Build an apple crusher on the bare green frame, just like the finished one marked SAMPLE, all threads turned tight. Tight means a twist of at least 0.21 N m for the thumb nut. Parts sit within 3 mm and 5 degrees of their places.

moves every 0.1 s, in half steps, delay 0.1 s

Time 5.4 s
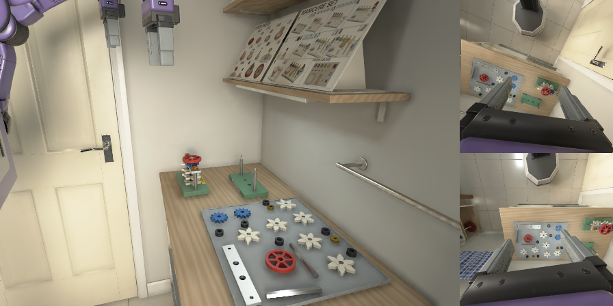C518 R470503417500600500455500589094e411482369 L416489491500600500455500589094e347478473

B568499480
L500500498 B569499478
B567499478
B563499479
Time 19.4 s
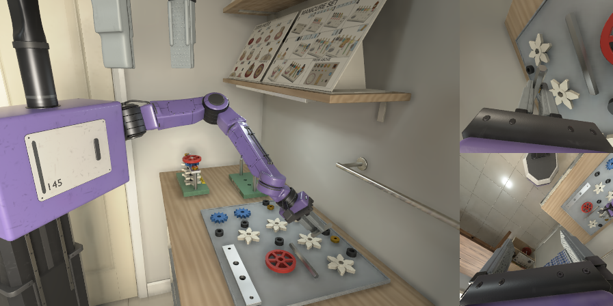C518 R483504328500600500540500592094e407482343 L575624439573568490436573526015e489540497

L489478591461456491500
L481478590461456491500
L475478592461456491500
L469478591463454492500
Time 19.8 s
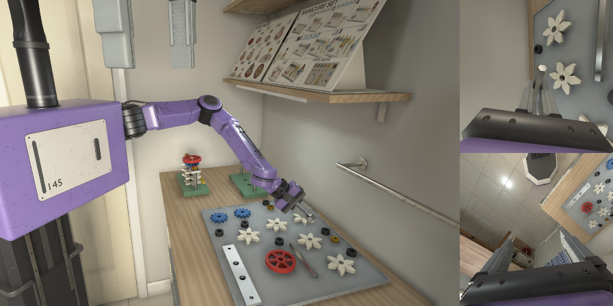C518 R483504328500600500540500592094e407482343 L572621454578562494437578493015e481543510

L465480593463454492500
L461478592465454492500
L457480592465454492500
L453480591465454492500
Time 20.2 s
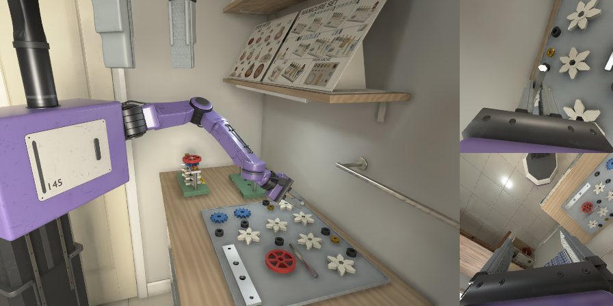C518 R483504328500600500540500592094e407482343 L566618469581559502447575461015e471546522

L451480591465452492500
L447480593465452492500
L445478592467452492500
L441480592469450490500
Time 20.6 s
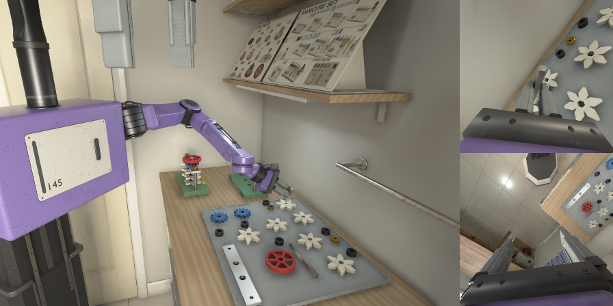C518 R483504328500600500540500592094e407482343 L558615484582556512464566434015e458550530

L439480592469450490500
L435480593469450488500
L435480593469450488500
L433480595471450487500
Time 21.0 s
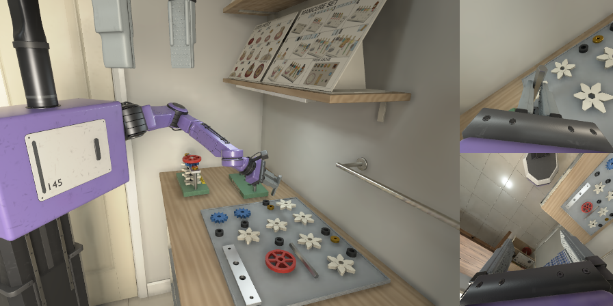C518 R483504328500600500540500592094e407482343 L548611499580555525489554417015e443554536

L431480595471450487500e408518515
L430480597474450485500e404520511
L428480596474450485500
L428480598474450483500
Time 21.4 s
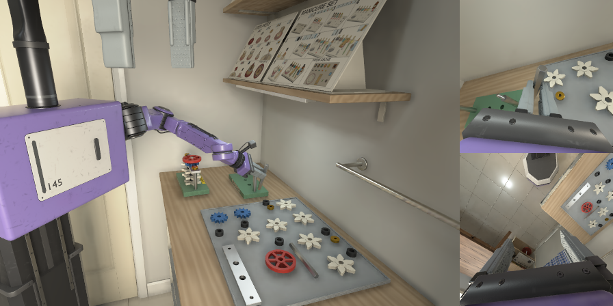C518 R483504328500600500540500592094e407482343 L536608515575554538517539410015e427558538

L428480598474450483500
L426480598474450481500
L426478600474450479500
L424478604474450479500e406522477
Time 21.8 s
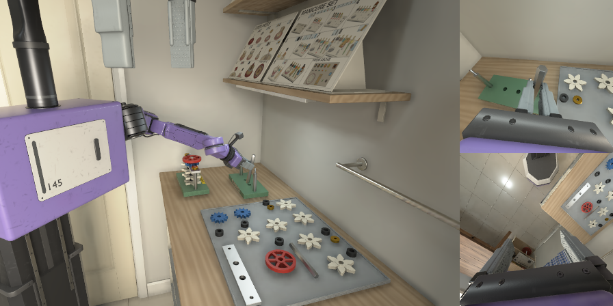C518 R483504328500600500540500592094e407482343 L525605531568553550546522414015e411562536

L423480610474452477500e414498478
L423484622478458479500e421460485
L428488631482466482500e433428490
L444494622489478489500e456420495
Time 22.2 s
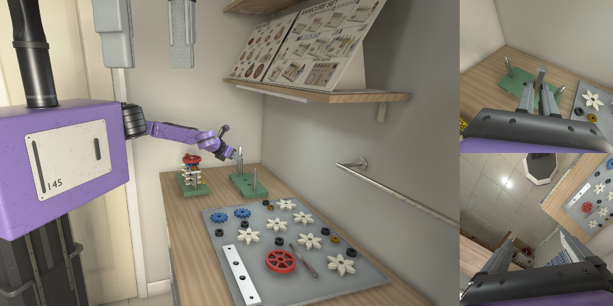C518 R483504328500600500540500592094e407482343 L512603550561553559567504426015e397559533

L462496598495488493500e476424499
L481500560e490452501
Le498474502
L497498508
